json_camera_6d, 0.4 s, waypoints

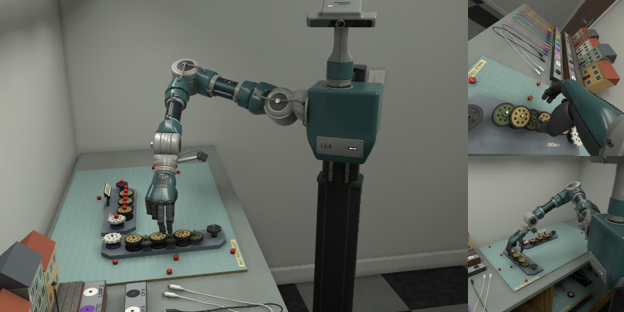R -179 187 1354, 1 95 32, -8 32 -94, 45, tips 15 17 124, 24 77 126, 7 77 126, -10 40 66, -22 39 59. Base. Camera 702, -1 -95 -32
{"arm": {"position": [-0.179, 0.187, 1.354], "rotation": [0.997, 0.013, -0.080, -0.080, 0.320, -0.944], "gripper": 0.045, "thumb": [0.015, 0.017, 0.124], "index": [0.024, 0.077, 0.126], "middle": [0.007, 0.077, 0.126], "ring": [-0.010, 0.040, 0.066], "little": [-0.022, 0.039, 0.059]}, "base": [0.000, 0.000, 0.000]}

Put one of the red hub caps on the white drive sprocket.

{"arm": {"position": [-0.237, 0.197, 1.329], "rotation": [0.857, 0.156, -0.492, -0.516, 0.280, -0.810], "gripper": 0.045, "thumb": [0.015, 0.017, 0.124], "index": [0.024, 0.076, 0.126], "middle": [0.007, 0.077, 0.126], "ring": [-0.010, 0.040, 0.065], "little": [-0.021, 0.039, 0.059]}, "base": [0.000, 0.000, 0.000]}
